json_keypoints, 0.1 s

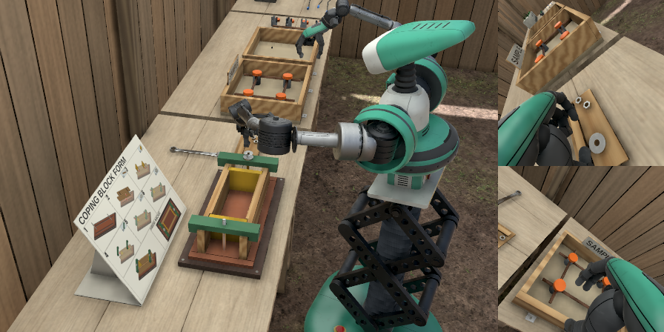R 501 -369 275, -1 -1 -100, 96 27 -1, 51, tips 14 14 125, 24 79 126, 6 80 126, -10 40 66, -22 39 60. L 558 19 61, 1 -3 -100, -28 96 -3, 25, tips 16 -19 106, 17 -75 107, 6 -44 74, -10 -40 66, -21 -39 59. Base. Camera -244 1580 1148, 38 -74 -56, -88 -47 3
{"right": {"points": [501.5, -368.7, 395.2, 466.8, -378.8, 275.5, 534.9, -360.0, 275.0], "thumb": [14.5, 13.9, 124.5], "index": [23.8, 79.2, 125.6], "middle": [6.0, 79.9, 125.7], "ring": [-9.7, 40.5, 66.1], "little": [-21.6, 38.6, 59.7]}, "left": {"points": [556.7, 21.9, 180.5, 551.4, 40.5, 59.9, 564.2, -3.1, 61.2], "thumb": [16.0, -19.0, 106.0], "index": [16.6, -75.3, 107.1], "middle": [6.4, -43.5, 73.9], "ring": [-9.7, -40.3, 65.8], "little": [-21.1, -39.3, 59.3]}, "base": [0.0, 0.0, 0.000]}

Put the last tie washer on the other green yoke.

{"right": {"points": [500.9, -368.1, 395.2, 465.9, -378.2, 275.5, 534.5, -359.3, 275.0], "thumb": [14.5, 13.2, 124.5], "index": [23.8, 79.7, 125.6], "ring": [-9.8, 40.6, 66.3], "little": [-21.4, 38.6, 59.6]}, "left": {"points": [556.6, 21.2, 174.4, 552.0, 39.6, 53.8, 565.1, -4.3, 55.3], "thumb": [15.9, -19.0, 106.0], "index": [16.6, -75.3, 107.0], "middle": [6.5, -43.5, 74.0], "ring": [-9.7, -40.4, 65.8], "little": [-20.9, -39.3, 59.2]}, "base": [0.1, 0.2, 0.000]}
